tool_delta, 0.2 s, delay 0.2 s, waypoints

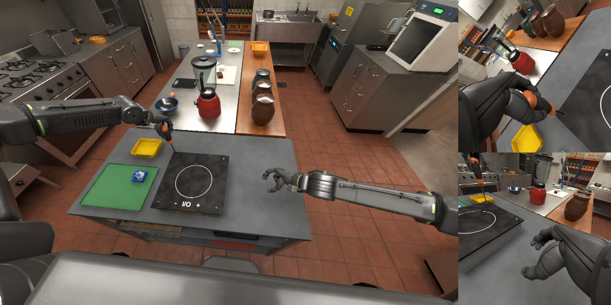R 152 547 277, -52 85 -7, -15 -1 99, 44, tips 12 11 104, 20 67 105, 5 68 105, -8 34 55, -18 33 50. L -273 469 481, -2 100 -2, -39 -3 -92, 26, tips 13 -18 104, 20 -56 105, 4 -57 105, -9 -36 47, -18 -35 43. Base. Head 6 51. Camera 721, 0 78 62, 100 0 0

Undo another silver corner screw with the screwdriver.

R501500500500500500501t500500500i500500500m500500500r500500500l500500500 L499497501502502400486t502480494i498510497m500509497r501502500l501501501 B500500500
